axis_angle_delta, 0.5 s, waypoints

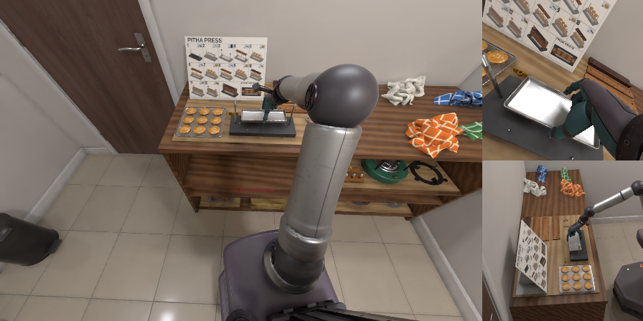R 659 -81 78, 4 20 -98, 98 -21 0, 55, tips 15 -1 125, 15 93 125, 6 45 63, -10 43 56, -22 42 51. Base. Camera 16 140 600, 60 -10 -80, -17 -98 0

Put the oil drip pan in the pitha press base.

position: -2.1 0.8 -2.0; rotation: -0.14 -0.65 -0.74 0.7; gripper: 3.9; thumb: 0.0 1.2 0.1; index: 0.0 -1.3 0.1; middle: 0.0 0.0 0.0; ring: 0.0 0.0 0.0; little: 0.1 0.0 0.0
